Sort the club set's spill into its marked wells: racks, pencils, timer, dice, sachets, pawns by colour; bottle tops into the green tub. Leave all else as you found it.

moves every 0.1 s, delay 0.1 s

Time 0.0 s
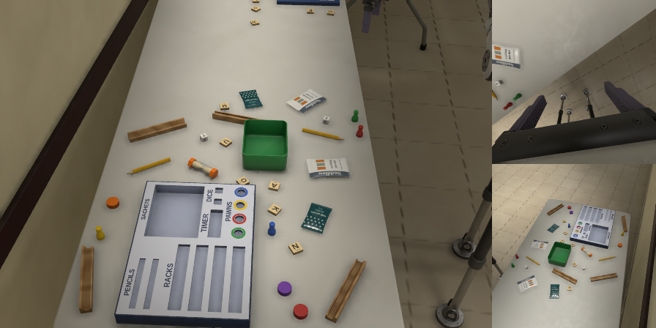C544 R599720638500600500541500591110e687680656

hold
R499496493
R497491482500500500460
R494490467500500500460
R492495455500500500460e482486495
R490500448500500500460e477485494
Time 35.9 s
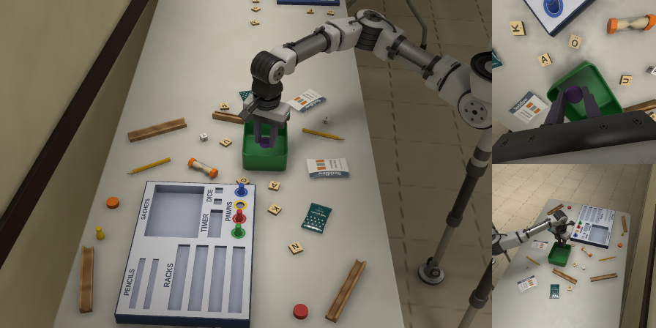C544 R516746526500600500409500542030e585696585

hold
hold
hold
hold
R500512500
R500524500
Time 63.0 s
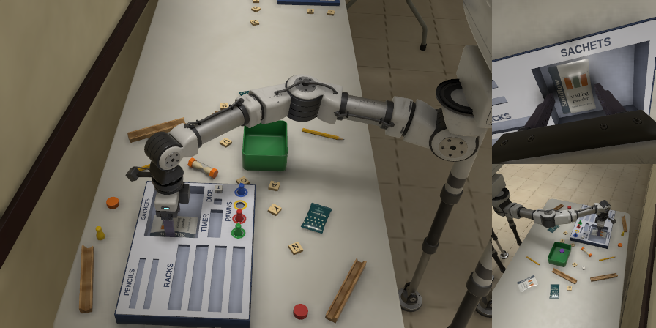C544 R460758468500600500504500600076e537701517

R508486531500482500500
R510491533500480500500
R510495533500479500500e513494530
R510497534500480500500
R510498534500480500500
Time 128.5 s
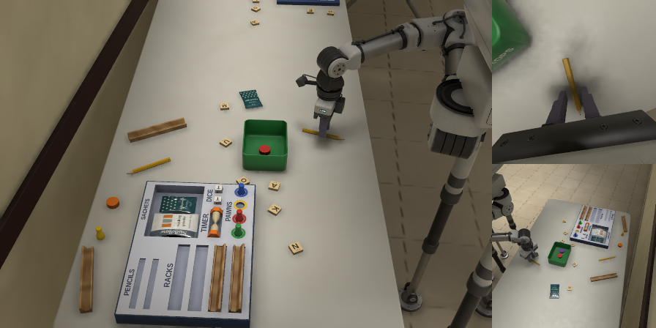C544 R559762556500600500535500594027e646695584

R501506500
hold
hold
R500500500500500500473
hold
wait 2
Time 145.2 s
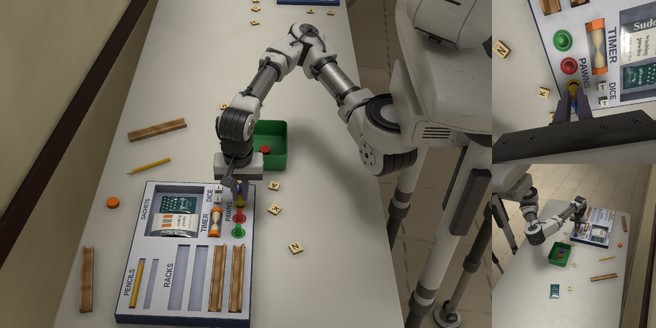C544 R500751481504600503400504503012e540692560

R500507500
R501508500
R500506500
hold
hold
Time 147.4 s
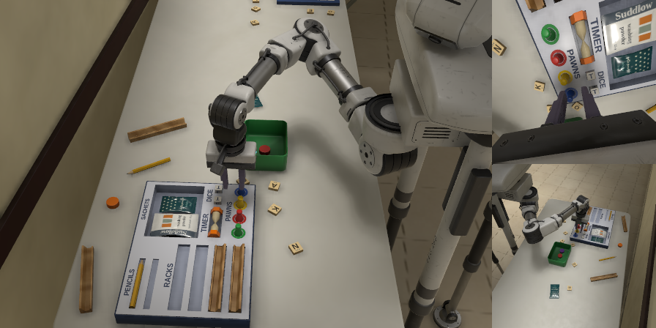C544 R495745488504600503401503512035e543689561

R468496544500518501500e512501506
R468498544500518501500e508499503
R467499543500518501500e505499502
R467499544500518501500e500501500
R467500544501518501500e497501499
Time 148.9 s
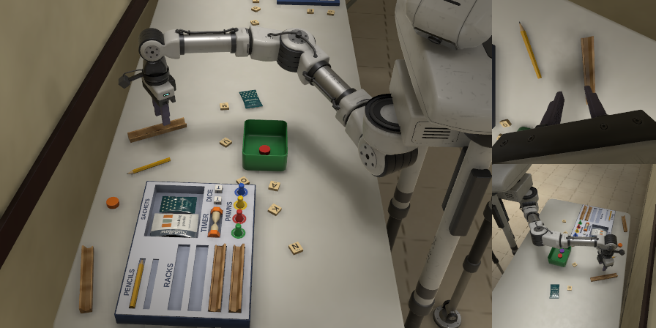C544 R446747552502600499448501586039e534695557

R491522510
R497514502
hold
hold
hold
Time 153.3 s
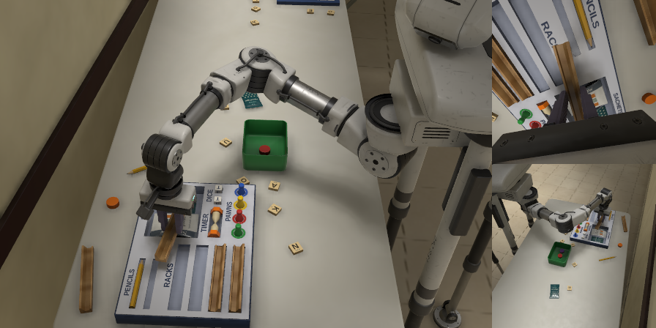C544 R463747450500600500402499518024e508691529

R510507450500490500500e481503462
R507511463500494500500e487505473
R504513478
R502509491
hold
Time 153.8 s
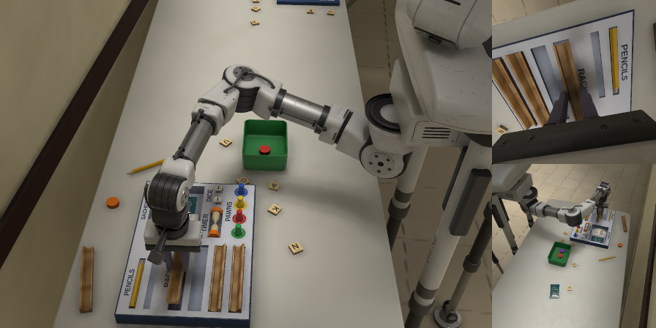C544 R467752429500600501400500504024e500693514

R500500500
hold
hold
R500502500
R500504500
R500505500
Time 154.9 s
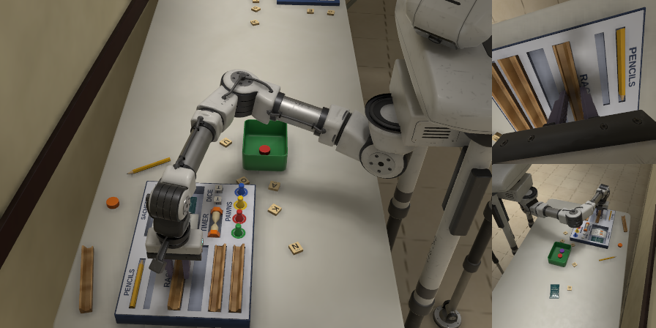C544 R468756428500600500400500504024e500696513

hold
R500500500500500500510
R500500500500500500507
hold
hold
hold
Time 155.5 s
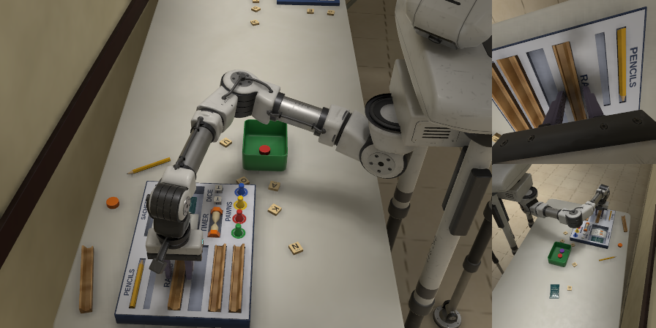C544 R468756428500600500400500504033e500696514

hold
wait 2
R499487502
R496475506500500500515e504487503
R486473519e507486510
R476481532e508492515
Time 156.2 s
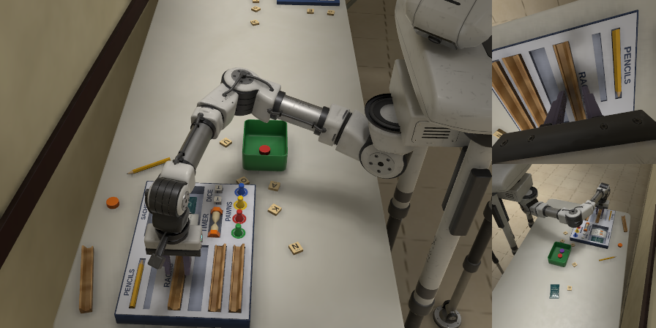C544 R467752429500600500400500504031e500694514

R469489540e508498518
R467494542e508501518
R467498542e507503516
R467501543e506505514
R467502542e505504511
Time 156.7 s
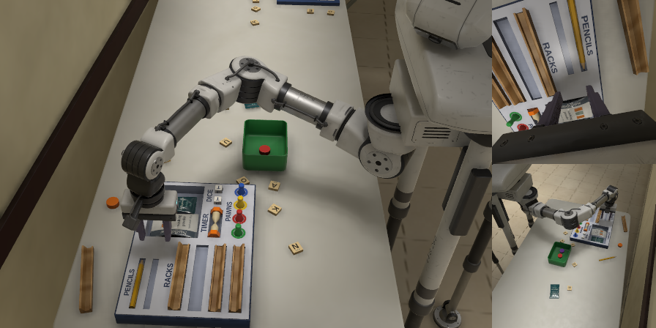C544 R452746448500600500400500504046e504692522

R467503543
R467504542
R467506543
R467508542e500505501
R468509541
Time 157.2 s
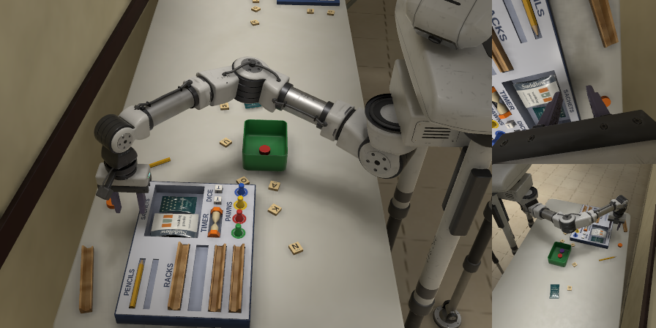C544 R435747469500600500400500504046e505696526

R470511538
R473515534
R481518524
R489517514
R496510505
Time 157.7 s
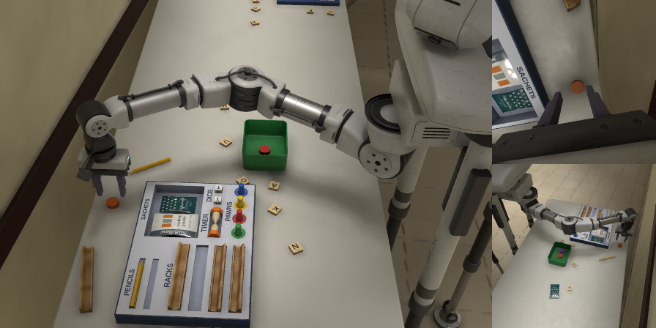C544 R421754487500600500400500504046e503701524

hold
hold
hold
hold
R500508499
R500516499500500500497
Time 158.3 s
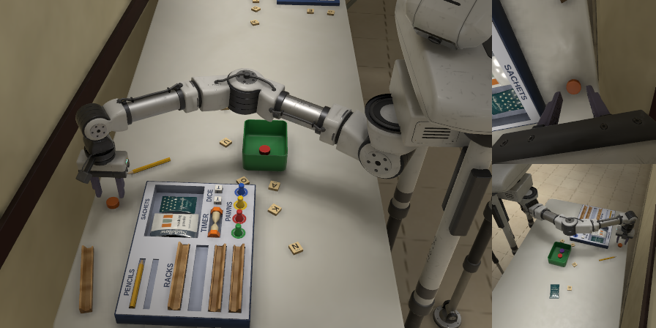C544 R420757489500600500400500504046e503702524

R500519499e500507501
R500516500e500505501
R501510500e500503501
R500506500500500500497
hold
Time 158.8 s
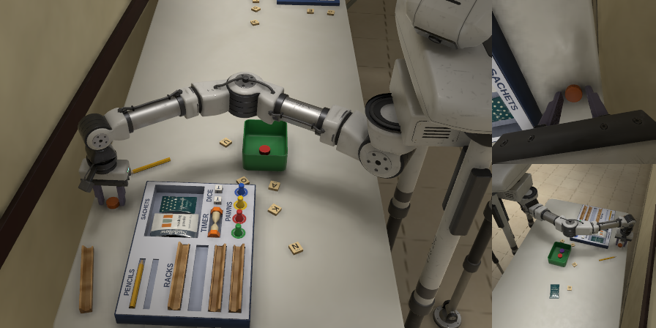C544 R420764488500600500400500504043e503705524

hold
hold
R500500500500500500497
hold
R500500500500500500497
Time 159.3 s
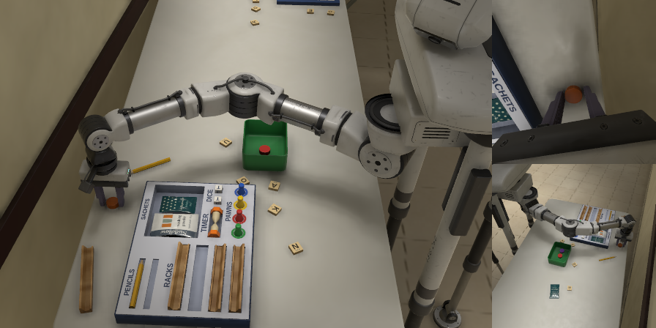C544 R419764488500600501400500504037e503706524

hold
R500500500500500500497
hold
R500500500500500500497
hold
R500500500500500500497
hold
R500500500500500500497
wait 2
R502486501
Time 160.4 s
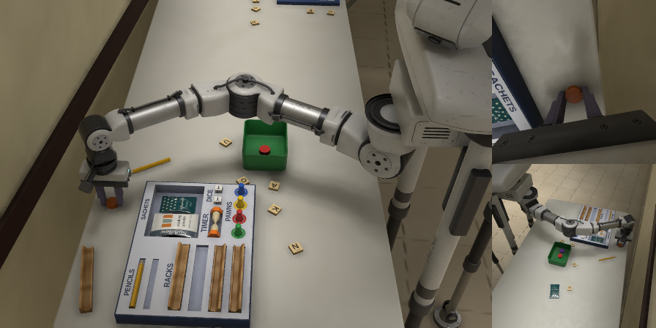C544 R419764488500600501400500504031e503706524

R506472503
R518464511
R531468519e523480533
R541475525e532481542
R546482527e537487544
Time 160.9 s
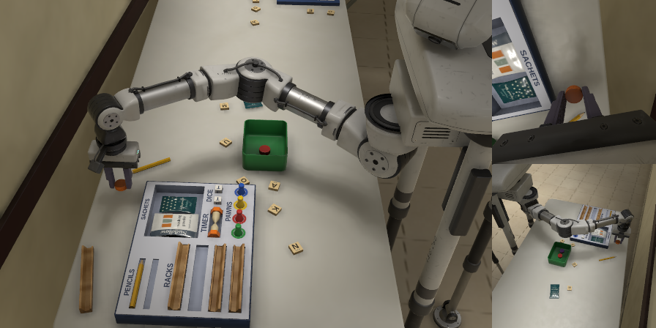C544 R428751494499600501400499504031e508699532

R548488528e541490543
R549490529e541492539
R549492529e543495536
R549494529e545496533
R549495529e546498530
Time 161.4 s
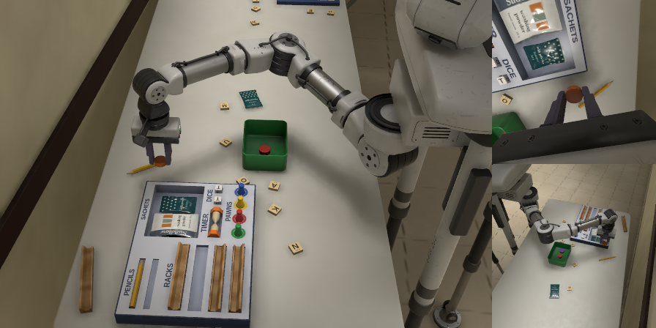C544 R452745508499600501400499504031e528694553

R550496529e549499528
R549496529e551499525
R549497529e552498521
R549498529e554500518
R549499529e554503515
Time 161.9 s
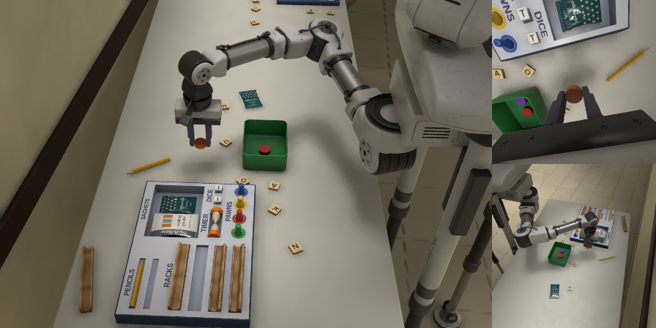C544 R476743523499600501400499504031e553693567

R549499529e556504512
R549499529e556504508
R549500529e558507505
R549502528e557509501
R547504527e556511498
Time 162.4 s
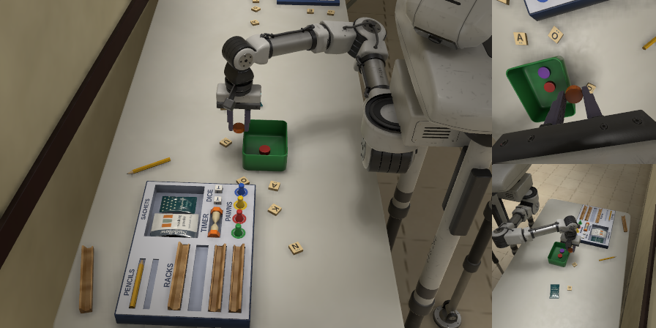C544 R501743538499600501400499504031e582695572

R542506525e550510495
R530510518e536509495
R518513510
R507510504
R502504502
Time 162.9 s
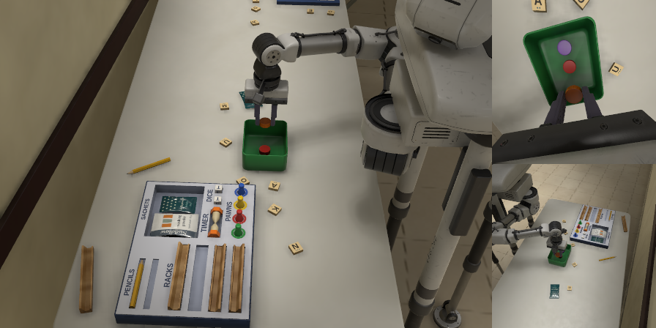C544 R517747548499600500400499504031e604700571

hold
hold
hold
R500512500
R500525501
R500532501
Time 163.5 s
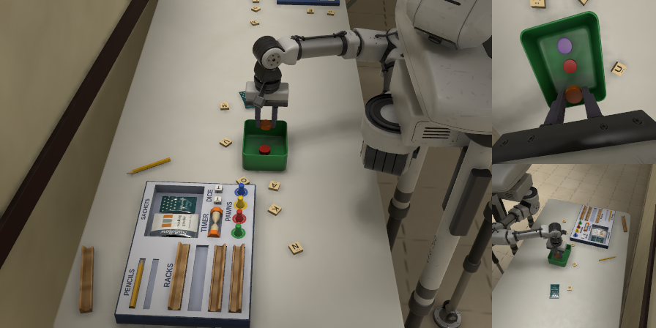C544 R517751548500600501400500504031e604702571

R500529500e503514501
R500523500e501508500
R500517500
R500511500
R500505500
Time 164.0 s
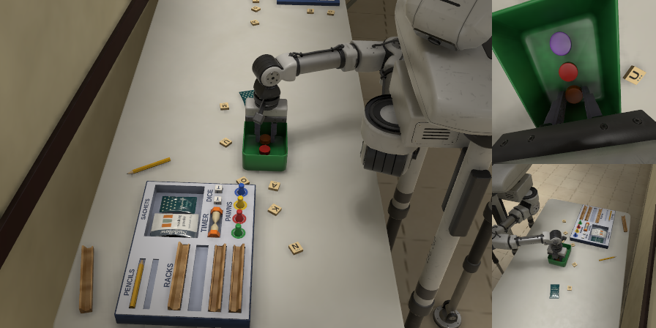C544 R517763548500600501400500504031e605708571

hold
hold
R500501500500500500507
hold
hold
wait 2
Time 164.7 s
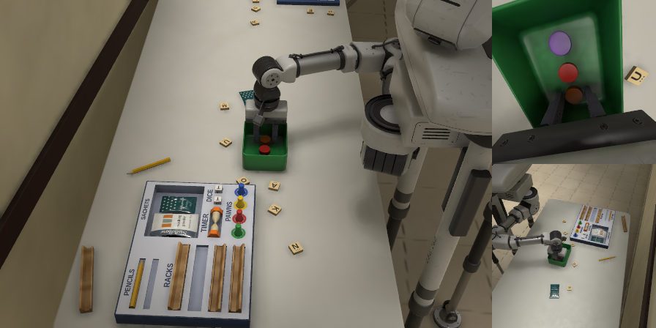C544 R517764548500600501400500504038e605709571

hold
R500486500
R500471500
R500457502e499479499
R499452506500499500529e498475498
R496458520500496500500e498479498
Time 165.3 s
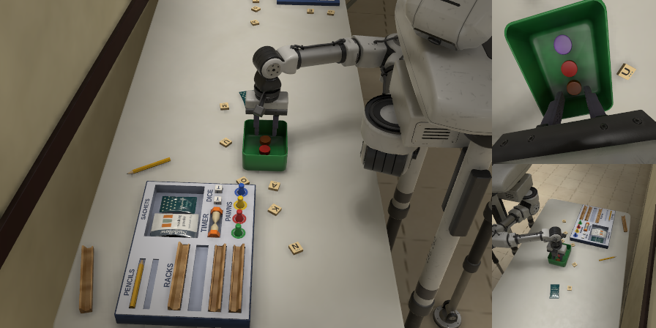C544 R517754548500600501400500504038e605705571

R493471535499493500500e496489499
R491486547499492499500e497487499
R491497552500492500500e496488499
R490505553501492500500e493495501
R490510553500492500500e490505503
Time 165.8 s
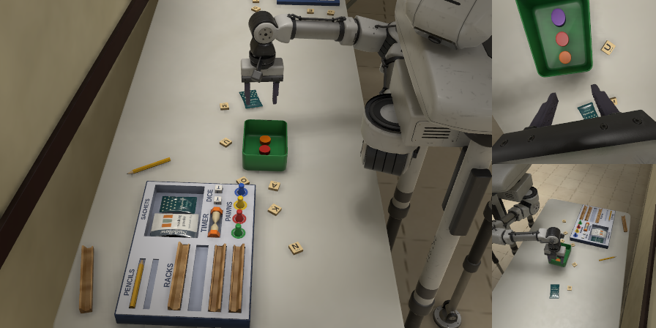C544 R514741566500600500400500493067e603696570

R490515553500492500500e488509504
R491519551501492500500e485513505
R491523546501492501500e485514505
R492527540501493500500e486515504
R495526527501495500500e490514503
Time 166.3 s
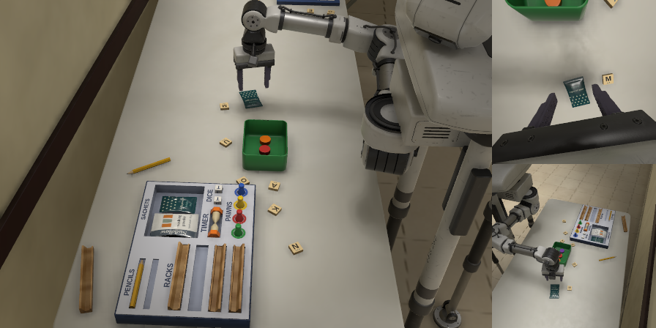C544 R508748591500600499402500479067e597701572

R498522514e495512502
R499514505e501505500
hold
hold
hold
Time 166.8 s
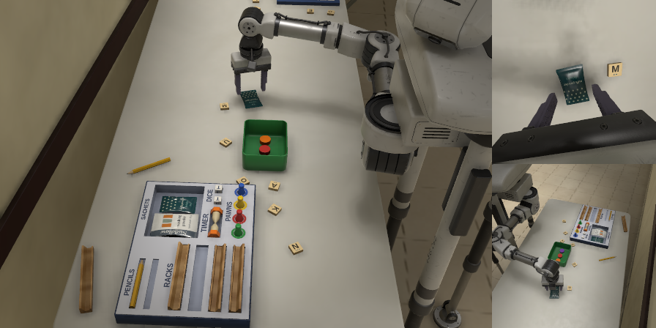C544 R507757599500600500403500475067e594705573

hold
hold
R500509500
R500518500500500500492
R500521500
R500517499
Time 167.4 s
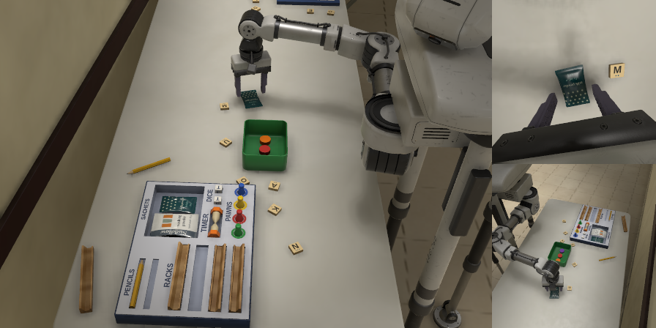C544 R507760599500600500403500475067e594707573

R500510500
R500506500
hold
hold
R500500500500500500488
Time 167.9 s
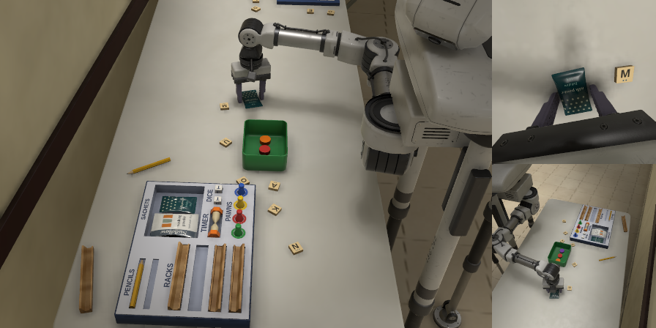C544 R507765599500600500403500475059e594710573

hold
R500500500500500500497
hold
hold
R500486499500500500497
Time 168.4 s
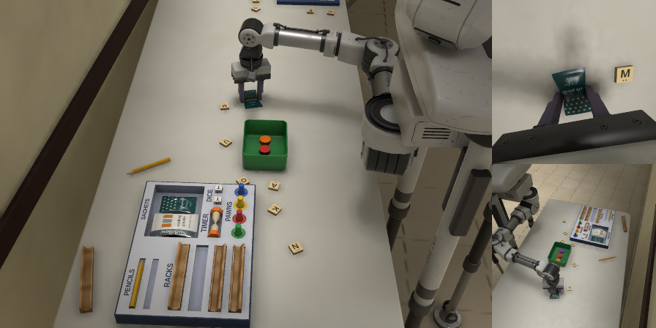C544 R507765599500600500403500475044e594710573

R499472497500499500500e500483499
R494461488500494500500
R489461476500488500500
R484468463500484500500
R482478455500483500500e488488500
